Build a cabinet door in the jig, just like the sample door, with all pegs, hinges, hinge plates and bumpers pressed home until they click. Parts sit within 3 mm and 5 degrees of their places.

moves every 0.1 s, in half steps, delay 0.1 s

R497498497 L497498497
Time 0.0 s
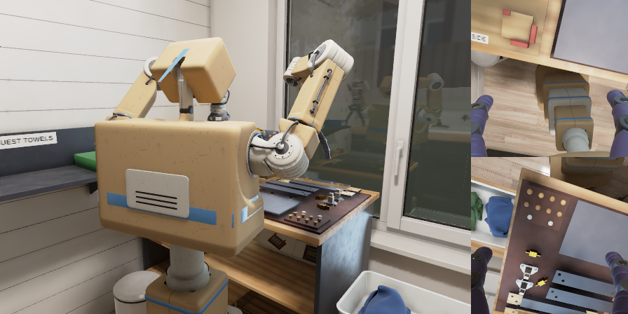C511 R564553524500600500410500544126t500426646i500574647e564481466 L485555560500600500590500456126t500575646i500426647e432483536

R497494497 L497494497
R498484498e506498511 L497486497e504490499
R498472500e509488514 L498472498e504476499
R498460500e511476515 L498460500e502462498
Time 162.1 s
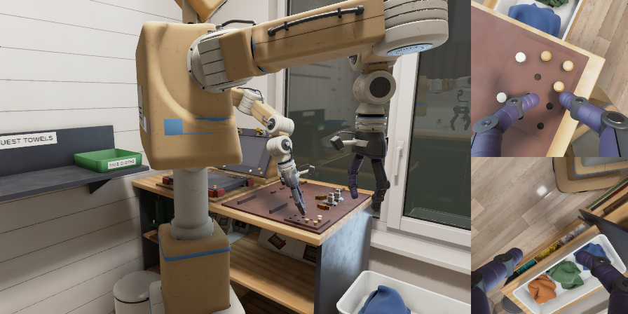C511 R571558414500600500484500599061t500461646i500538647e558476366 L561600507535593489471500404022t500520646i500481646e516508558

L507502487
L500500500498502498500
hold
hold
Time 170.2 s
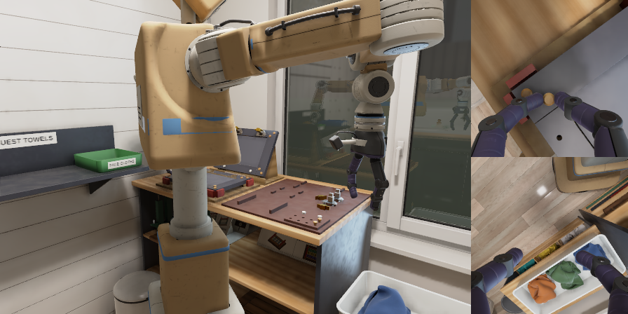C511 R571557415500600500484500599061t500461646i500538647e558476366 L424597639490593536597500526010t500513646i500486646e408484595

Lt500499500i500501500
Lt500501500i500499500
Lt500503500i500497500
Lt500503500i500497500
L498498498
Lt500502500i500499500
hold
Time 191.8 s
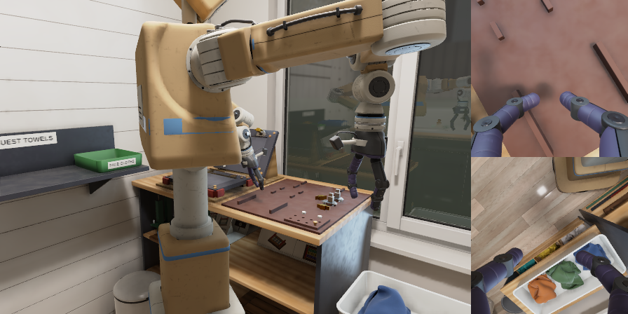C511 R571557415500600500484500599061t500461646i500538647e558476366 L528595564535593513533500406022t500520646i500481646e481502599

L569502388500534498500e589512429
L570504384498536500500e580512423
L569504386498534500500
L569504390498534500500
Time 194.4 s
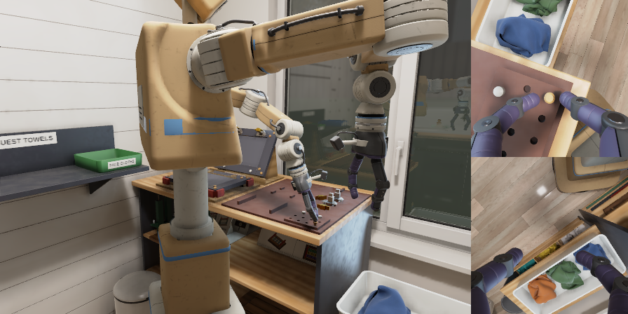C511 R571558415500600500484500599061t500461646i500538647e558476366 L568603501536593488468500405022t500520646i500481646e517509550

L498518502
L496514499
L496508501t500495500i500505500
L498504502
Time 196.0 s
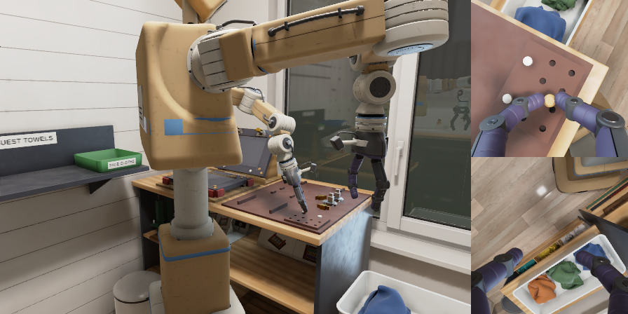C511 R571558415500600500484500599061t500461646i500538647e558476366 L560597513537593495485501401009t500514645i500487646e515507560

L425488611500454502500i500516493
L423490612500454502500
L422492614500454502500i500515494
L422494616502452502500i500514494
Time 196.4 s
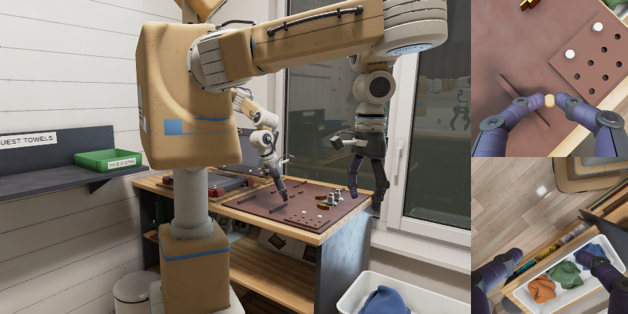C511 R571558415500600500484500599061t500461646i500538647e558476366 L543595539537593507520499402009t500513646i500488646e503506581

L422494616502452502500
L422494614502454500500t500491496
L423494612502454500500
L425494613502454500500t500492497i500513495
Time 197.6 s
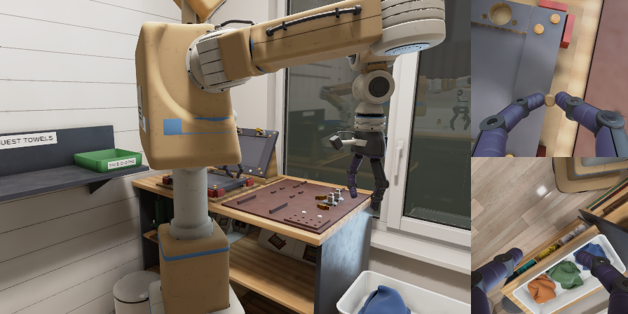C511 R571557415500600500484500599061t500461646i500538647e558476366 L497593609514593535593500463010t500514646i500487646e449495607

L425494613500454500500
L427496611500454500500
L427496611502454500500i500506498
L428496609502456500500t500495498i500507497
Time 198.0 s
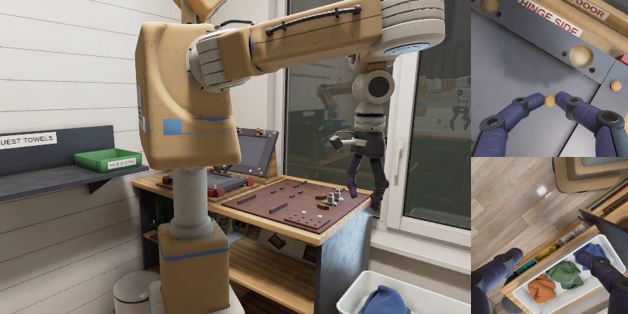C511 R571557415500600500484500599061t500461646i500538647e558476366 L482593633501593537600500495010t500514646i500487646e439492607

L425496611502454500500t500496498
L428498609502454500500t500495498i500508497
L430498608502456500500t500494498i500510496
L431500604502458500500t500491497i500513495e548514506
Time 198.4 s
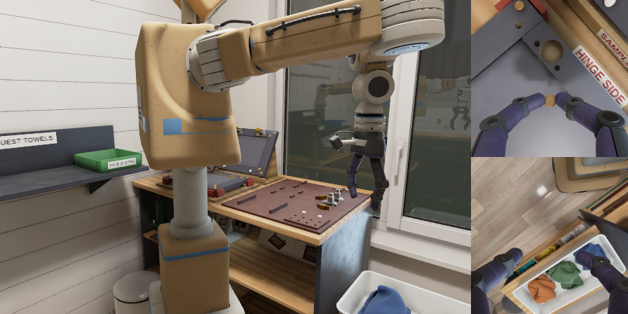C511 R571557415500600500484500599061t500461646i500538647e558476366 L467593656489593535596501527010t500514646i500488646e439493607

L440502591502462500500t500490496i500515493
L456500570502472498500t500489496i500516493
L470504543502482500500t500490496
L486500519i500515494
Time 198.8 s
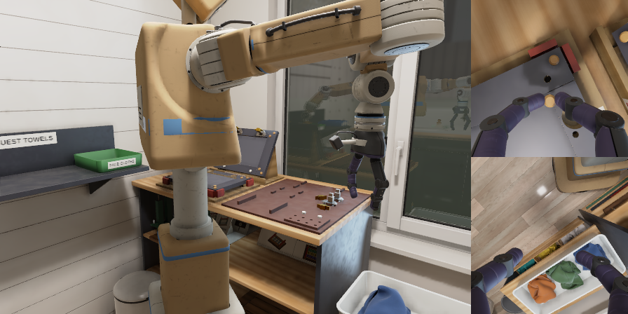C511 R571557415500600500484500599061t500461646i500538647e558476366 L457594671483593532588500547009t500513646i500488646e450498607

L497498503502498500500t500491496i500514494
Lt500495498i500509497
L499498496502500500500t500497499i500506498
hold
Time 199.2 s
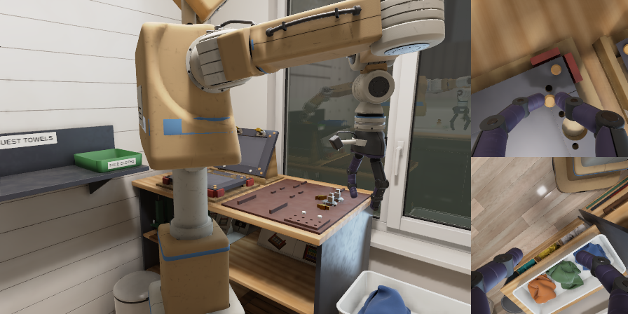C511 R571557415500600500484500599061t500461646i500538647e558476366 L457594672482593532588500548009t500514646i500488646e451498607

hold
Li500506498
hold
L499494494
L500494492
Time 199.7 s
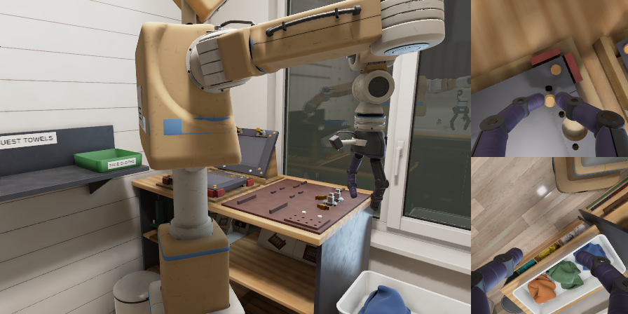C511 R571557415500600500484500599061t500461646i500538647e558476366 L457594672482593533588500548010t500514646i500487646e451498607

L499494494i500505498
hold
hold
L495498503
L492500510
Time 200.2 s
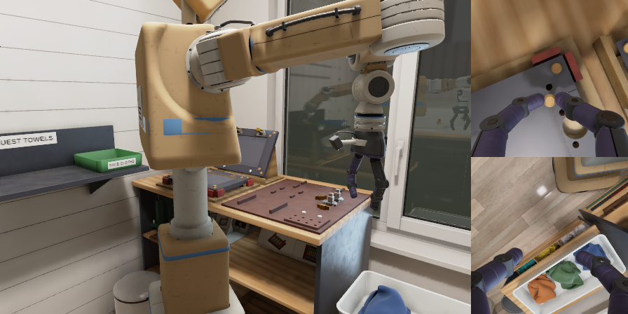C511 R571557415500600500484500599061t500461646i500538647e558476366 L457594672482593533588500548010t500514646i500487646e451498607

L489502512
L492504509
L495504503
L498504500
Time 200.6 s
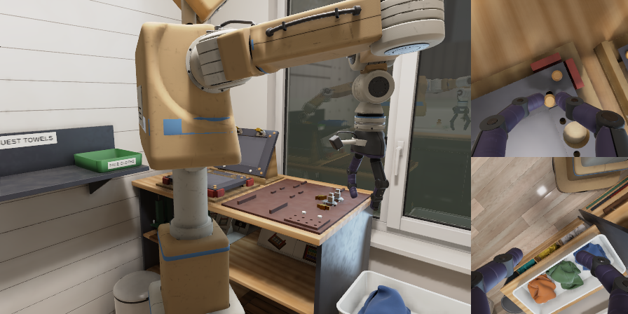C511 R571557415500600500484500599061t500461646i500538647e558476366 L455595674482593533588500548010t500514646i500487646e453501606

L498502498
L497504497
L497504497
L499504496t500497499i500504498
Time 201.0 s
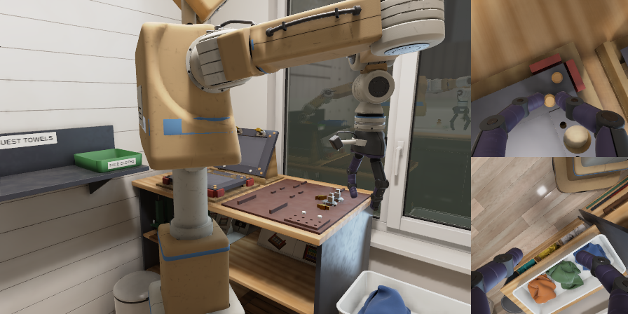C511 R571557415500600500484500599061t500461646i500538647e558476366 L455597675482593533588500548010t500514646i500487646e455503606

L499502496t500499500i500502500
Lt500501500i500499500
Lt500503500i500497500
hold
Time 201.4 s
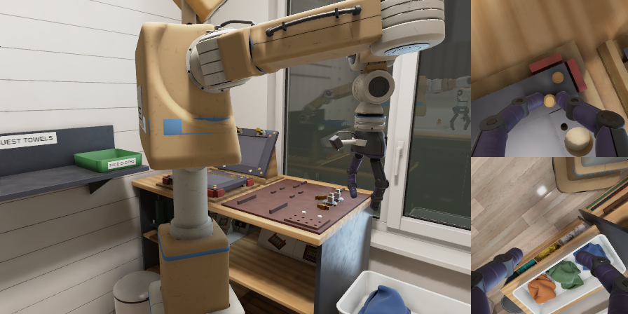C511 R571557415500600500484500599061t500461646i500538647e558476366 L455598675482593533588500548012t500515646i500486646e455504606

hold
L499494496t500501500
L499486496i500499500
L499480496
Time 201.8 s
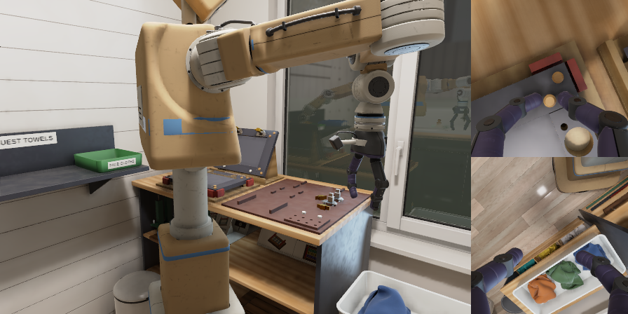C511 R571557415500600500484500599061t500461646i500538647e558476366 L455598674482593533588500548017t500518646i500484646e455504606

L498478498
L498480498
hold
L499492496
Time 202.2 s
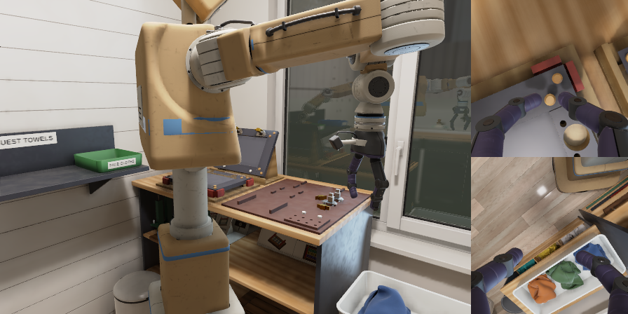C511 R571557415500600500484500599061t500461646i500538647e558476366 L455595675482593533588500548017t500518646i500483646e453501606

hold
hold
Lt500495500i500504501
hold
Lt500495500i500504500
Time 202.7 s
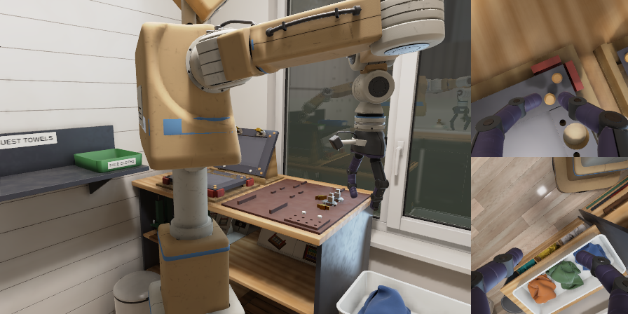C511 R571557415500600500484500599061t500461646i500538647e558476366 L455594675482593533588500548014t500515646i500485647e453500606

Lt500495500i500506500
Lt500495500i500506500
Lt500495500i500506500
Lt500495500i500506500
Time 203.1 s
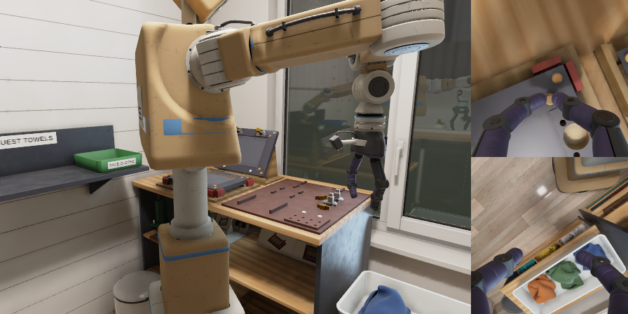C511 R571557415500600500484500599061t500461646i500538647e558476366 L455594675482593533588500548003t500510646i500490647e453500606

L499504496t500493497i500511495
L501512496t500489494i500517491
L501518494t500494497i500508496
L501520494t500492497i500510496
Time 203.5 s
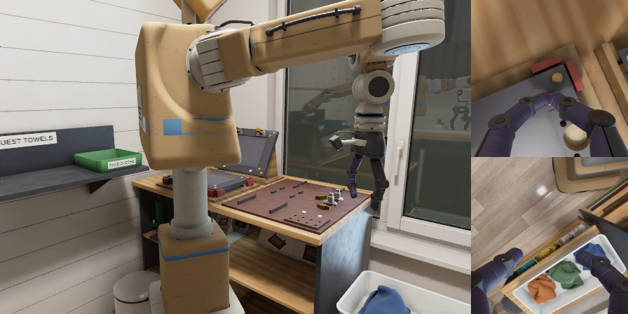C511 R571557415500600500484500599061t500461646i500538647e558476366 L455596674482593533588500548000t500507646i500494647e454502606

L500522492t500493498
L498526491
L499524494
Lt500492497i500513494
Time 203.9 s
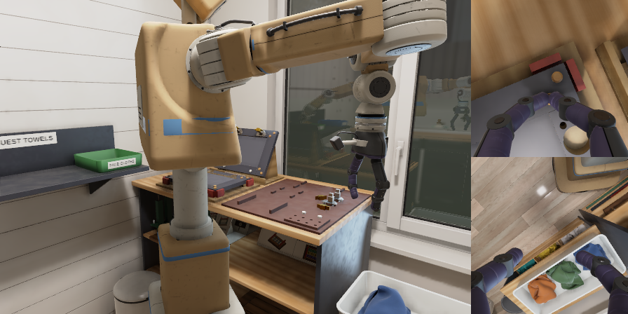C511 R571558415500600500484500599061t500461646i500538647e558476366 L455598674482592534588500548000t500506646i500492648e455504605

hold
Lt500491497i500516493
L500516492t500490496i500517492
L500522492i500519491
L500526492t500489495i500520490
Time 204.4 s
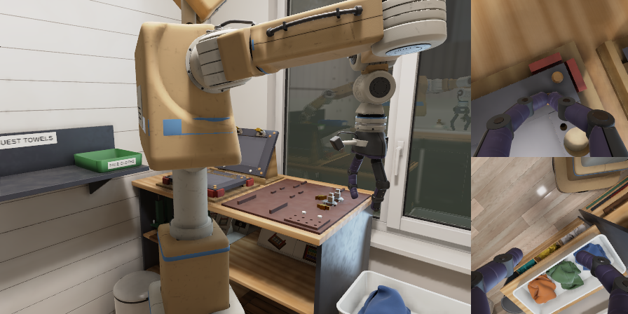C511 R571558415500600500484500599061t500461646i500538647e558476366 L455598674482592534588499548000t500506646i500491648e456504605

L502528492496502499500t500488495i500521490
L502524492i500522489
L502506492t500494497i500515493
L502488490t500506500i500501497
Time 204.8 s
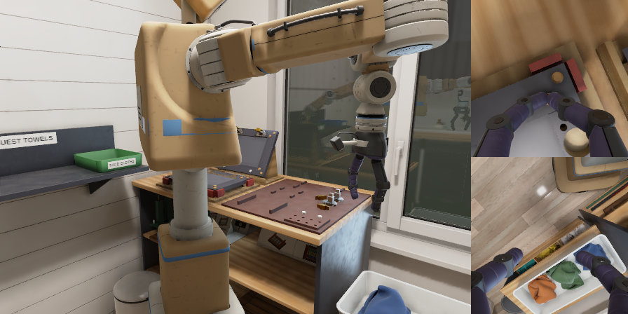C511 R571558415500600500484500599061t500461646i500538647e558476367 L455598674482592534588499548000t500506646i500491648e456505605

L508468481496494499500t500513501i500491499
L519452469497484497500t500514501i500488500
L533454444495466497500t500509501i500489501
L547468422493450496500t500503500i500495500
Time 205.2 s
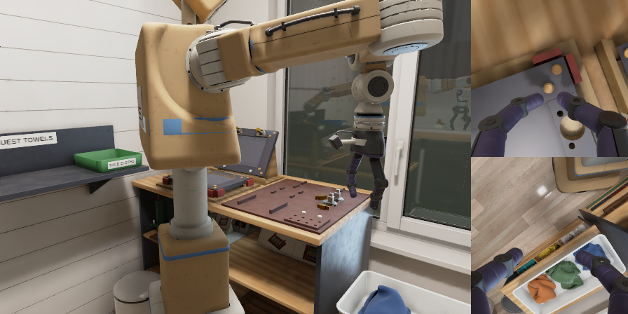C511 R571557415500600500484500599061t500461646i500538647e558476366 L458593671481593531584499554018t500518646i500484647e451498607

L556480410493438494500
L561488407493436494500
L561492405493434492500
L560496402493434492500
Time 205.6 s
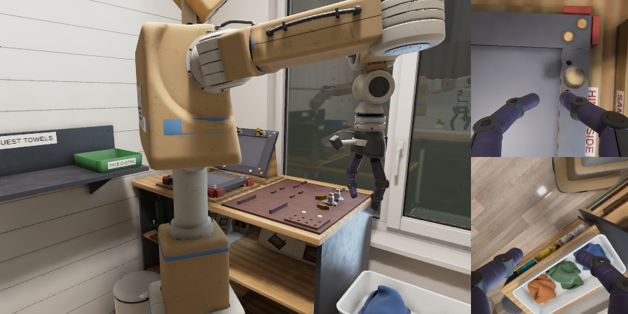C511 R571557415500600500484500599061t500461646i500538647e558476366 L471589651475596516550499587022t500520646i500481646e456496607

L558498400494434491500
L558500402494436491500
L554504409496438491500e523500497
L551508417498444491500e525494499
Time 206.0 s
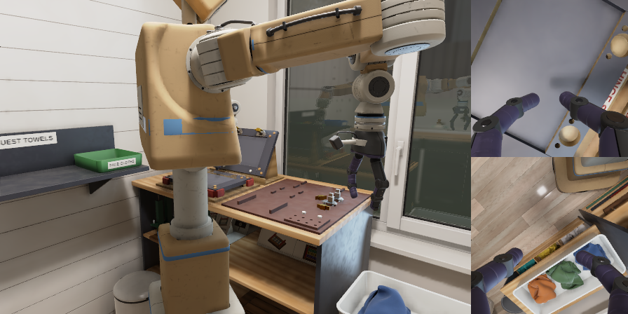C511 R571557415500600500484500599061t500461646i500538647e558476366 L482590634477597504512499599022t500520646i500481646e458496607

L539510435497456493500e521492498
L522512456497472495500e513496497
L511508476498484498500
hold
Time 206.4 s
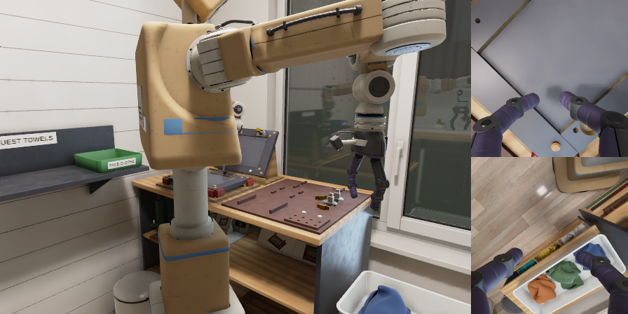C511 R571557415500600500484500599061t500461646i500538647e558476366 L489592622481598497484499599022t500520646i500481646e461495606

L499498496
hold
B500500499
B500499491
B500498477
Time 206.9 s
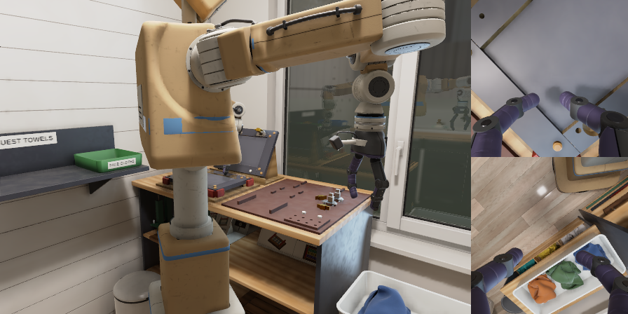C511 R571557415500600500484500599061t500461646i500538647e557476365 L490593622481598497484500599022t500520646i500481646e463495606

B499497461
B499496446
B499495435
B499495430
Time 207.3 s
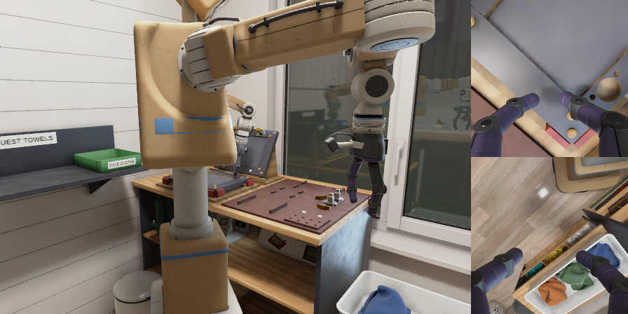C511 R564557401500600500496500600061t500461646i500538647e543476352 L508593617481598499496500600022t500520646i500481646e482495604

B499494425
B499494429
B499495436
B499496447
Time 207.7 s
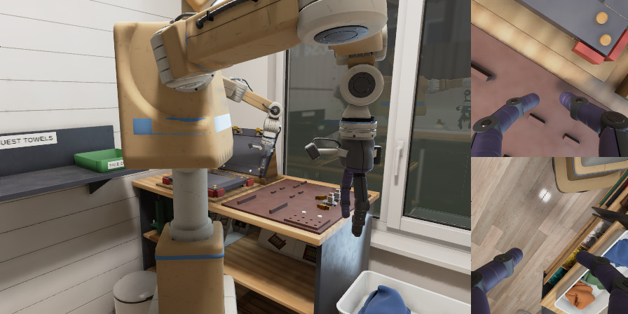C511 R551557383500600500514500599061t500461646i500538647e524476340 L535593605481598503514500599022t500520646i500481646e504495598

B499497461
B500498477
B502500486
B506501481
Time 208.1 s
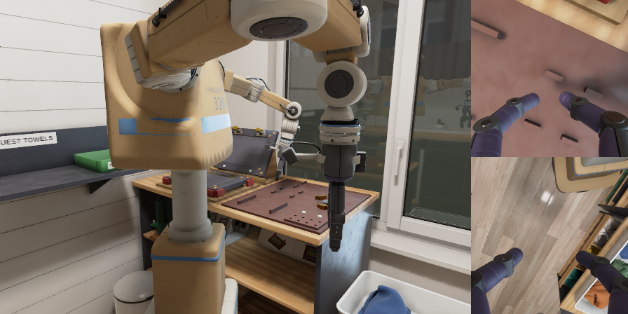C511 R540557372500600500526500597061t500461646i500538647e508476333 L551592594481598505526500597022t500520646i500481646e519495592

B510503468
B512504463
B510503469
B505501484
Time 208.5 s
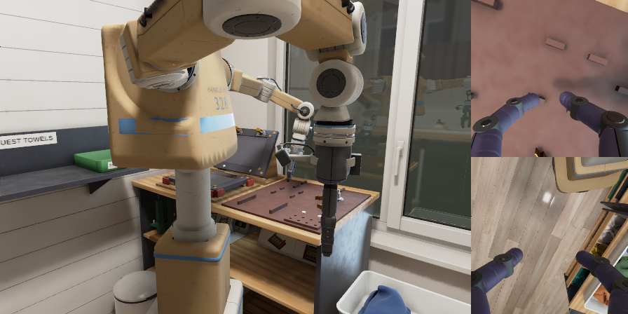C511 R536557367500600500535500594061t500461646i500538647e500476330 L567593587482598507535500594022t500520646i500481646e536495587

hold
hold
hold
hold
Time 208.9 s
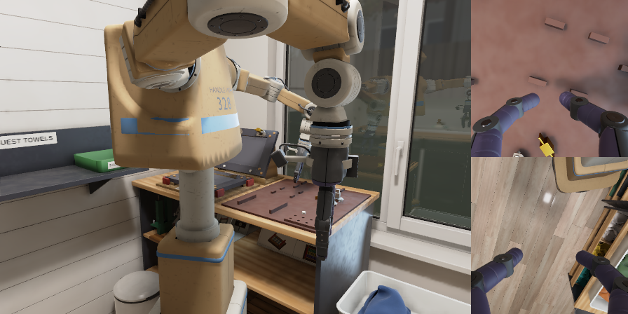C511 R535557366500600500536500593061t500461646i500538647e499476330 L569592586482598507536500593022t500520646i500481646e537495586

hold
hold
hold
L498494500500498500500t500501500i500499500
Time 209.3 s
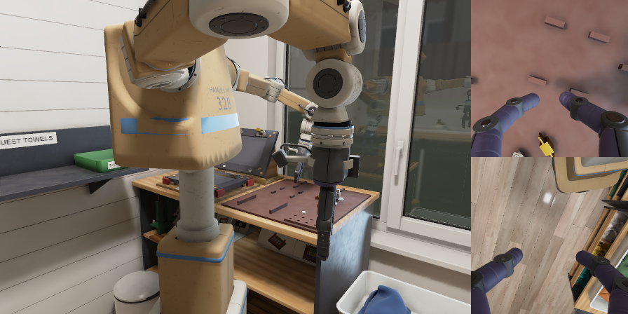C511 R535557366500600500536500593061t500461646i500538647e500476330 L570593586482598507536500593022t500520646i500481646e538495586

L514486501500490498500t500505500i500495500
L535478501499480496500e527490479
L555478500499464494500e542494464
L569484492500452492500e552500450
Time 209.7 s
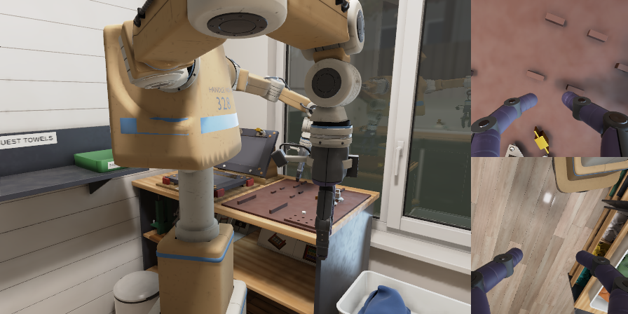C511 R535557366500600500536500593061t500461646i500538647e500476330 L574590586483598505527500596030t500524646i500477646e542494583

L573492483500442492500e552510438
L571496474500438490500e551518433
L561500462503436488500e538522445
L550504449503436488500e525516460
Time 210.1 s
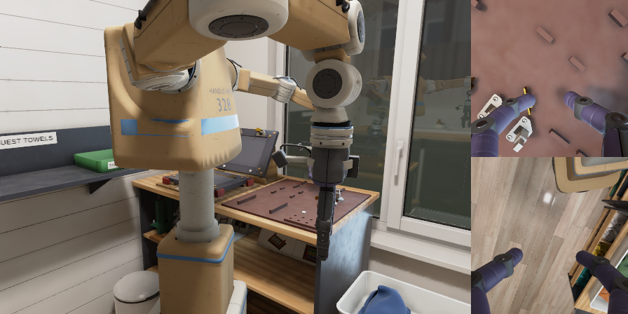C511 R535557366500600500536500593061t500461646i500538647e499476330 L588589583487599499491500600032t500524646i500476646e550496574

L540508439504438489500
L533510431504438491500
L522512425506440491500
L512512425506446491500
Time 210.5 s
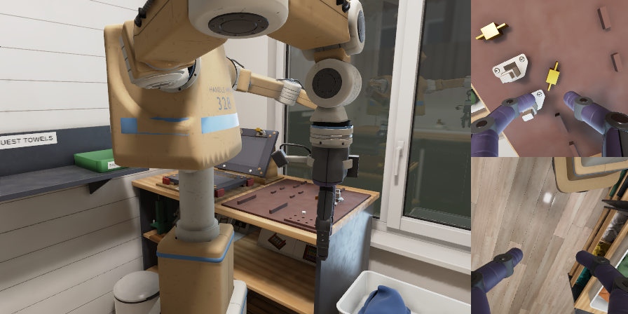C511 R535557366500600500536500593061t500461646i500538647e499476330 L598591571495600498449500586032t500524646i500476646e553499568

L501514437504460493500
L496514454501472496500
L495510474500486498500
hold
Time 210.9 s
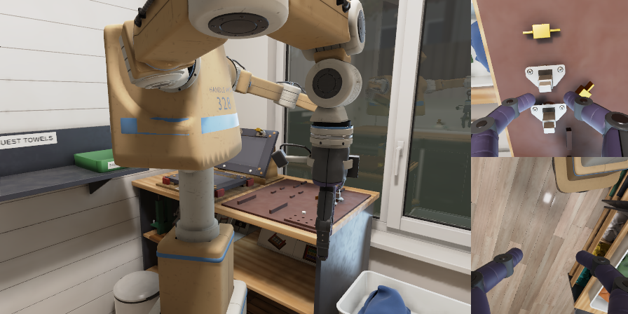C511 R535557366500600500536500593061t500461646i500538647e499476330 L600595559500600500425500567032t500524646i500476646e552502567

hold
L496496501
L496498501
L496510501
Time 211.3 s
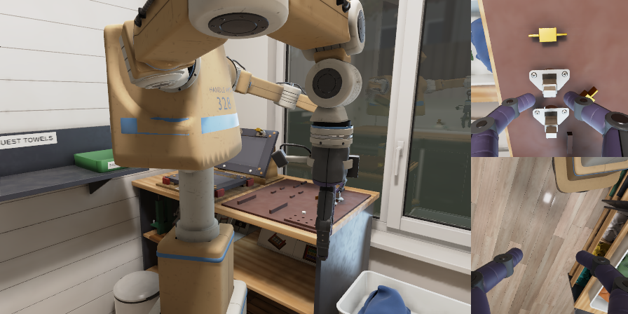C511 R535557366500600500536500593061t500461646i500538647e499476330 L600596558500600500424500565032t500524646i500476646e552502567

L496524501
L496534501
L496534501
L496530501
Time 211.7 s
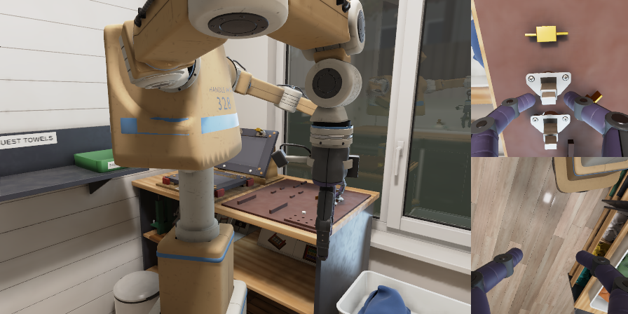C511 R535557366500600500536500593061t500461646i500538647e499476330 L600601558500600500424500565032t500524646i500476646e553505565

L496522501
L496510499
hold
hold
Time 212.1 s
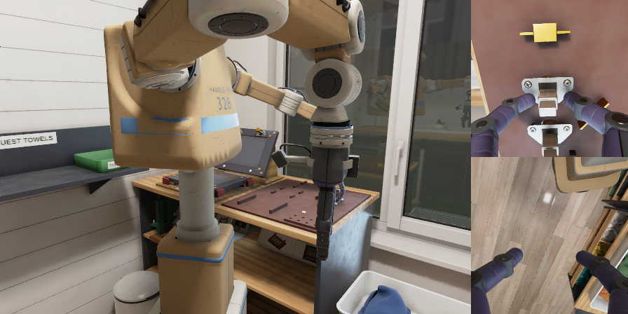C511 R535557366500600500536500593061t500461646i500538647e499476330 L600605558500600500424500565032t500524646i500476646e553508563

Lt500494500i500505500
Li500510500
Lt500494500i500504500
Lt500495500i500505500
Lt500494498i500507498
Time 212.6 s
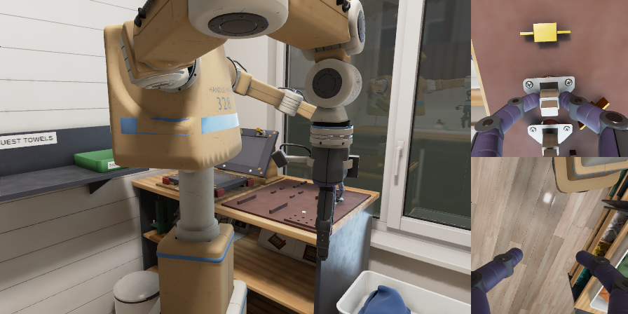C511 R535557366500600500536500593061t500461646i500538647e499476330 L600605558500600500424500565019t500518646i500482647e553508563

Lt500486494i500521491
Lt500478489i500531484
Lt500481491i500528486
Lt500482492i500527487
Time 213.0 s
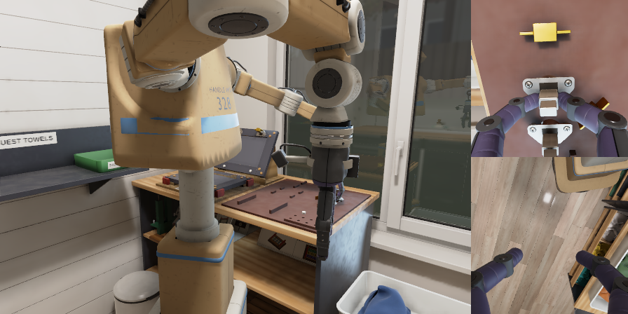C511 R535557366500600500536500593061t500461646i500538647e499476330 L600605558500600500424500565014t500515645i500484646e553508563

Li500526488
Lt500483493
L496494499
L496480499
L489466502501500496500t500484493i500525489
L469466510503500488500i500524489
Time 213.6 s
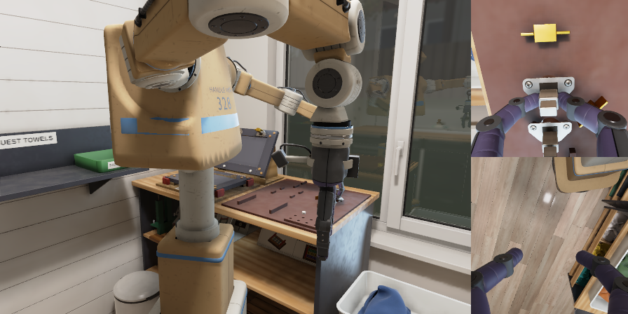C511 R535557366500600500536500593061t500461646i500538647e499476330 L599602558501600501424500565015t500515646i500484646e552506566

L450470522507500479500t500485493
L428474538510500471500i500523490
L405476551513502468500
L389478560516502471500
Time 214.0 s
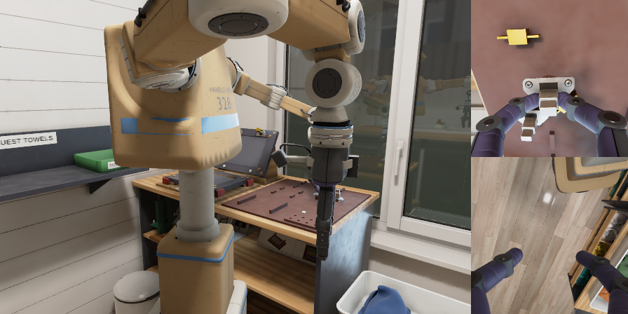C511 R535557366500600500536500593061t500461646i500538647e499476330 L589598564516598507425508566015t500515645i500484646e540503582

L386480564519502478500
L387482568520500484500
L390484575521498490500
L396486576519496498500
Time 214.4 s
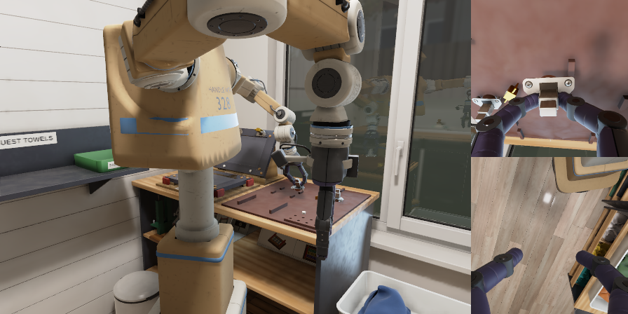C511 R535557366500600500536500593061t500461646i500538647e500476330 L564594581532592522427509567015t500515645i500484646e515493599

L397488582520494504500
L400488585517494508500
L403488590514492511500
L407488593507492516500
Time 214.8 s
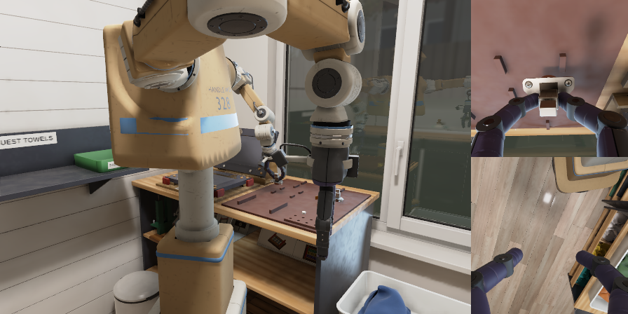C511 R535557366500600500536500593061t500461646i500538647e500476330 L546592596527590533424499565015t500515645i500484646e505486602

L410490595502494519500
L414490598496496520500
L416490599490496518500e458462497
L416490605484498519500e464470496
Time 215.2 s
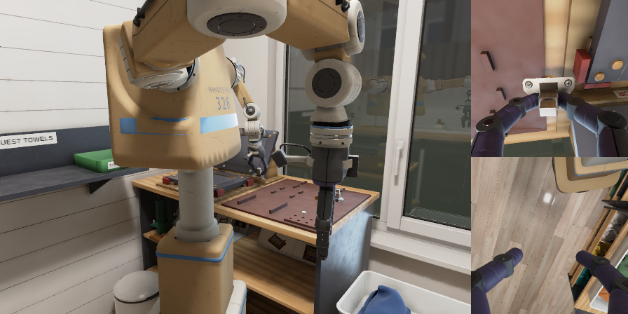C511 R535557366500600500536500593061t500461646i500538647e500476330 L526591619513593533422489562015t500515645i500484646e494473603

L420490608478500518500e480484498
L426494609472502515500e502502500
L437496601467502511500
L449500583468502507500
